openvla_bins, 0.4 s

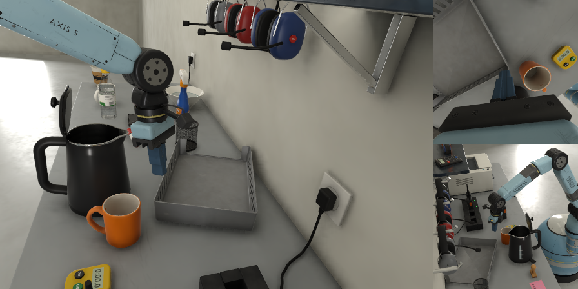R -131 56 647, 3 91 42, -37 40 -84, 0. Camera 518, 10 -88 -46

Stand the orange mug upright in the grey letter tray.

96 143 103 126 141 135 141
